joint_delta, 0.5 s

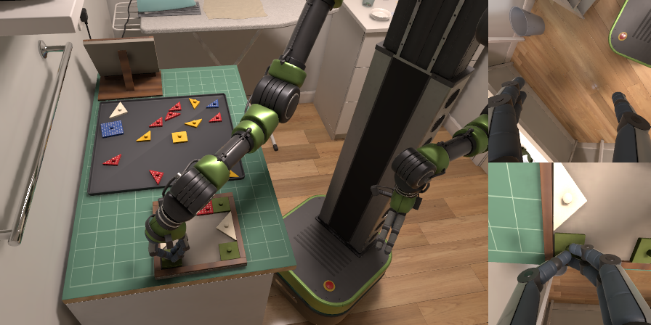R joints -17 36 57 -26 -62 -136, 714 -68 51, 0 0 -100, -94 35 0, 0, tips 0 -6 145, 12 8 147, -12 4 146. L joints -11 -43 135 0 -109 28, 213 240 21, 36 24 -90, -89 -20 -41, 126, tips 0 75 145, 12 -74 147, -12 -74 147. Torso joints 658. Base. Camera 895 369 870, -47 -50 -73, -76 64 5

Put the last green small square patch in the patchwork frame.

R502509472496519508500t500498500i500501499m500503500 B500500500
